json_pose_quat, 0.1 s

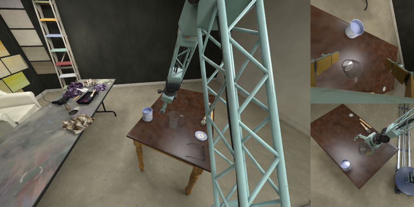R 860 -64 1044, 56 -6 -82, 70 -50 52, 176. Camera 67 192 1604, 81 -17 -56, -20 -98 0
{"arm": {"position": [0.860, -0.064, 1.044], "rotation": [0.174, 0.831, 0.470, 0.241], "gripper": 0.176}}

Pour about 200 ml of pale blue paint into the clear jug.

{"arm": {"position": [0.869, -0.039, 1.026], "rotation": [0.161, 0.859, 0.402, 0.275]}}
